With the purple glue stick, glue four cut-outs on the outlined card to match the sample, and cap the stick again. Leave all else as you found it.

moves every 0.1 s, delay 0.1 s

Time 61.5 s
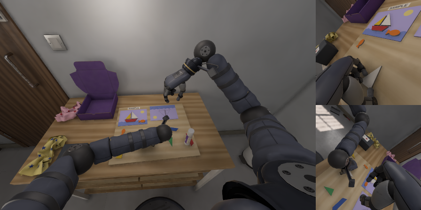C545 R518589346500600500403500477020t515522624i515571625m506544574r490540567l479539559e592586316 L484658327500600500594500465019t517477607i517431608m506457571r490460563l479461557e436600285

R499500499 L495481500505504494500
R495500498 L491471500511508487500m500500498r500499499l500499498e458491496
R490500497 L487463500517512481500e441489488
R481500496 L484460500521515476500e432490477
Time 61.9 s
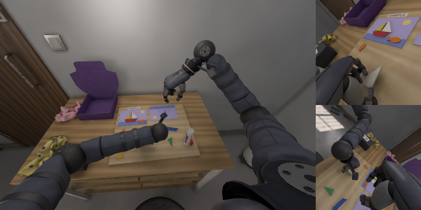C545 R517589345500600500403500477020t515522624i515571625m506544574r490540567l479539559e591586316 L482649328510599508591494459018t517477607i517431608m506457568r490460561l479460555e426597284

R474500494 L485463500522516474500e431491467
R470500492 L486466501523516474500
R469500492 L486468502523516474500
R469501492 L487471502523516474500
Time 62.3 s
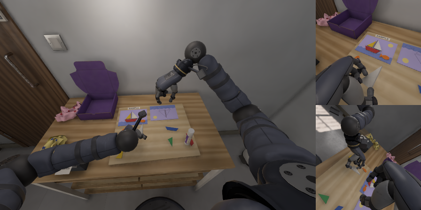C545 R508589343500600500403500477020t515522624i515571625m506544574r490540567l479539559e585587320 L478633329548582531574480436018t517477607i517431608m506456567r490459560l479460554e398593271

R469500493 L489472503523517474500e458499443
R468500492 L490474505523517474500e470501448
R469501492 L492475506523516473500e483510454
R469501493 L496478507522516474500
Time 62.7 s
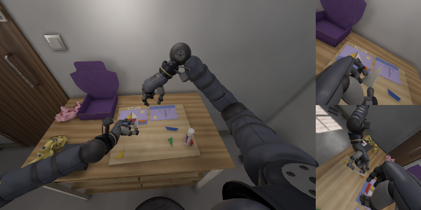C545 R494590340500600500403500477020t515522624i515571625m506544574r490540567l479539559e575588323 L474619331581545537548483414018t517477607i517431608m506457567r490459560l479460554e380593249

R469500493 L501481507521515477500
R470500493 L504487507516511482500
R473500493 L506493505510507488500
R480500495 L505497504504503494500
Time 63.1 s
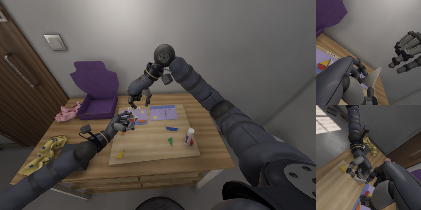C545 R481590337500600500403500477020t515522624i515571625m506544574r490540567l479539559e564587326 L475609333597507525525497403018t517477607i517431608m506456567r490459560l479460554e383604237

R488500497 L502499502501500497500
R494500498
hold
hold
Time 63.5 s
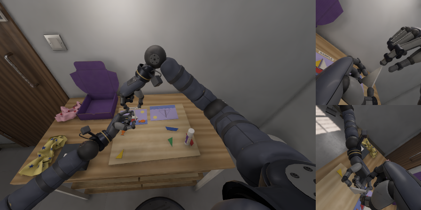C545 R474590335500600500403500477020t515522624i515571625m506544574r490540567l479539559e559587327 L476607334597500522522500403018t517477607i517431608m506456567r490459560l479460554e386609236

hold
R501509500t501504500i500496500
R501518500
R500522501t500504500
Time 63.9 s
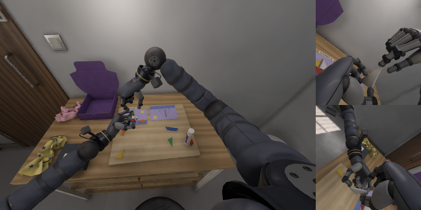C545 R474593335500600500403500477017t515524624i515570625m506544574r490540567l479539559e559588326 L476607334597500523523500403018t517477607i517431608m506456567r490459560l479460554e386609236

R500519501t500503500i500496500
R500514500t500503500i500496500
R500509500t500503500i500496500
R500504500t500503500i500496500
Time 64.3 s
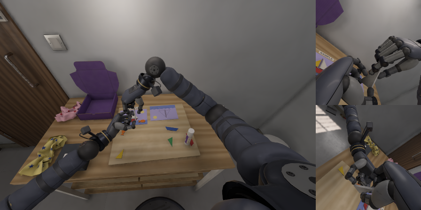C545 R474600335500600500403500477011t515528624i516565625m506543574r490540567l479539559e561592324 L476607334597500523523500403018t517477607i517431608m506456567r490459560l479460554e386609236

Rt500503500i500496500
Rt500503500i500496500
Rt500503500i500495500
Rt500503500i501495500
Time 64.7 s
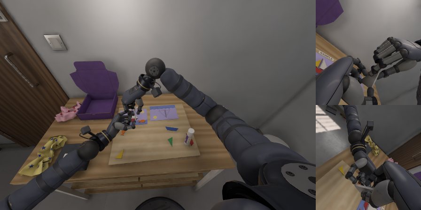C545 R474600335500600500403500477005t515532624i516560625m506543574r490540567l479539559e561593324 L476607334597500523523500403018t517477607i517431608m506456567r490459560l479460554e386609236

Rt500503500i501495500
Rt500503500i501495500
Rt499503500i500495500
Rt499504501i500496500
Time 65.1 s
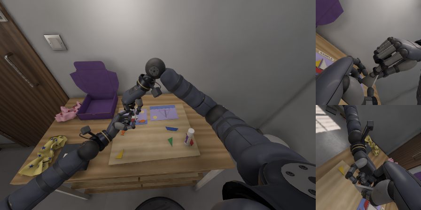C545 R474600335500600500403500477000t516535624i517555626m506543574r490540567l479539559e561592324 L476607334597500523523500403018t517477607i517431608m506456567r490459560l479460554e386609236

Rt500501500i500498499
Rt501504498i501494497m500500498r500500498l500500499
Rt501505498m500500497r500500497l500500497
Rt501507498i501498499m500500497r500500497
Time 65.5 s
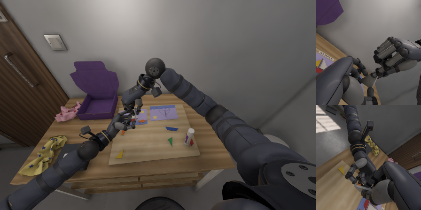C545 R474600335500600500403500477000t515534625i517550625m506544573r490540565l479539559e561592324 L476607334597500523523500403016t517476606i518433608m506456567r490459560l479460554e386609236

Rt501507498i500499499m500500497r500500497l500500497 Lt500498500i500502500r500499499
Rm500500497r500500497 Li500502501m500500507r500501506l500501505
Ri500499499m500500497r500500497l500501498 Lt501496501i500504501
Lt500496501i500504501
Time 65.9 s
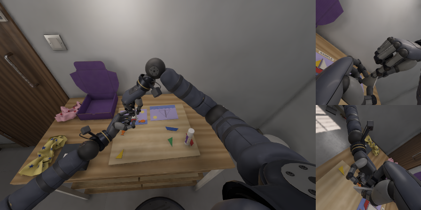C545 R474600335500600500403500477000t515534625i517550625m506544569r490540562l479539555e561592324 L476607334597500523523500403012t517473606i518436608m506457571r490460563l479460557e386609236

Ri500500499m500501498r500501498l500501499 Lt500496500i500505500
Lt500496500i500505500
Li501506500
Lt501497500i501505500
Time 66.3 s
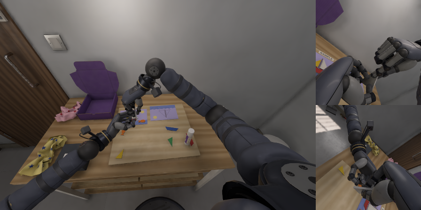C545 R474600335500600500403500477000t515534624i517550625m506545567r490541559l478541554e561592324 L476607334597500523523500403004t517468606i518442608m506457574r490460566l479461559e386609236

Lt500497500i501506500
Lt500496500i500504499
Lt500498500i500501499
L495500498499498501500t500507500i498486499
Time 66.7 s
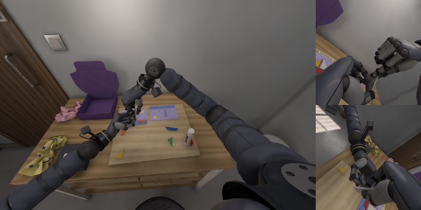C545 R474600335500600500403500477000t515534624i517550625m506545567r490541559l478541554e561592324 L476607334597500523523500403000t518464607i519448608m506457574r490460566l479461559e386609236

L487499496498495503500t499517500i497477500
L477499492495489508500t498516500i498479500
L470499489492483515500t499511500i499489500
L472499489492483523500
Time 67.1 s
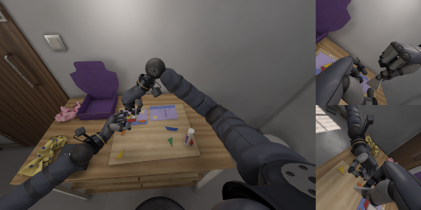C545 R474600335500600500403500477000t515534624i517550625m506545567r490541559l478541554e561592324 L470607332595506531531498405021t517478607i517428608m506456574r490460566l479461559e382606233

L479499492494487531500
L487500494494495536500
L492501494493502539500
R501501501500497499500 L495502493492508539500e492456531
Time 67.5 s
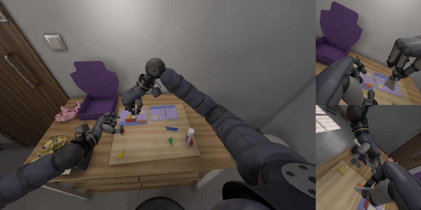C545 R474600335500600500403500477000t515534624i517550625m506545567r490541559l478541554e561592324 L459609329573552544547508412027t516482607i517424608m506456574r490460566l479461559e373590235

R501503501501493497500 L496504493490513538500
R502507502502486494500 L496507493489518535500
R504511504504478492500 L497509492487522532500
R505514505506472490500 L497512491487526529500
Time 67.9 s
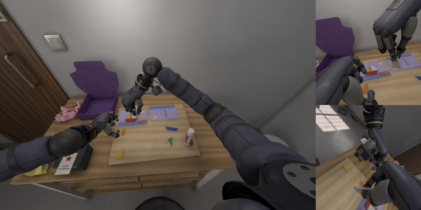C545 R475602336505600502406505467000t515534624i517550625m506545567r490541559l478541554e559591325 L457612325546585525525515404027t516482607i517424608m506456574r490460566l479461559e371572248

R506515505507470490500 L498513491487530526500
R507515504508470490500e489483507 L499515491488533522500e508472520
R507516504509470491500e495479508 L499516490488535519500
R508516504510469492500e499477508 L499517490489536515500
